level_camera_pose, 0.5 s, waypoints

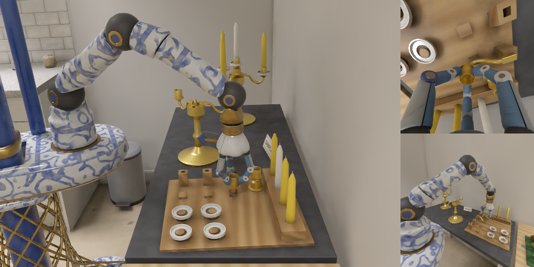R 64 573 986, 0 100 4, 77 -3 63, 25, tips 0 -21 146, 17 10 145, -18 10 145. Base. Camera 653, -2 40 92, 100 6 0
R516643497500600504577497563025t500500500i500500500m500500500 B500500500

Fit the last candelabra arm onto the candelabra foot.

R516643496500600504577497563007t500525486i470483478m529483479 B500499500
